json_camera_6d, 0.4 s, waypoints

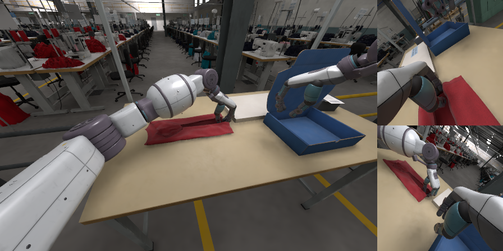R 375 -60 476, 0 77 64, -52 -55 66, 21, tips 21 37 153, 29 79 155, 6 79 154. L 183 -26 680, -2 78 63, -98 11 -18, 16, tips 22 -40 153, 30 -78 155, 6 -74 154. Base. Camera 431, 0 -77 -63
{"right": {"position": [0.375, -0.060, 0.476], "rotation": [-0.854, 0.331, -0.400, -0.520, -0.547, 0.657], "gripper": 0.021, "thumb": [0.021, 0.037, 0.153], "index": [0.029, 0.079, 0.155], "middle": [0.006, 0.079, 0.154]}, "left": {"position": [0.183, -0.026, 0.680], "rotation": [0.208, 0.618, -0.758, -0.978, 0.114, -0.175], "gripper": 0.016, "thumb": [0.022, -0.040, 0.153], "index": [0.030, -0.078, 0.155], "middle": [0.006, -0.074, 0.154]}, "base": [0.000, 0.000, 0.000]}

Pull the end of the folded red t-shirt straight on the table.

{"right": {"position": [0.375, -0.060, 0.477], "rotation": [-0.854, 0.331, -0.400, -0.520, -0.546, 0.657], "gripper": 0.022, "thumb": [0.021, 0.037, 0.154], "index": [0.029, 0.079, 0.155], "middle": [0.006, 0.079, 0.155]}, "left": {"position": [0.176, -0.022, 0.682], "rotation": [0.207, 0.619, -0.758, -0.978, 0.107, -0.180], "gripper": 0.003, "thumb": [0.021, -0.046, 0.153], "index": [0.030, -0.069, 0.154], "middle": [0.006, -0.066, 0.155]}, "base": [0.000, 0.000, 0.000]}
